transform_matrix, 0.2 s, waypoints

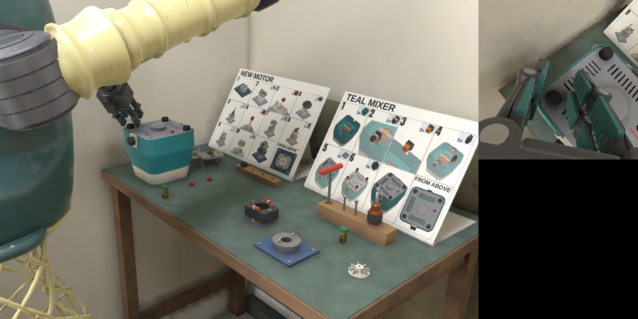R 499 293 985, 55 41 -72, 60 -80 0, 34. Camera -146 -1010 1383, 59 73 -35, 78 -63 0
matrix: 0.580 0.600 0.551 0.499 0.433 -0.800 0.414 0.293 0.689 -0.002 -0.724 0.985; gripper: 0.034

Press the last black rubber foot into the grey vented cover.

matrix: 0.579 0.601 0.551 0.500 0.433 -0.799 0.416 0.294 0.691 -0.003 -0.723 0.990
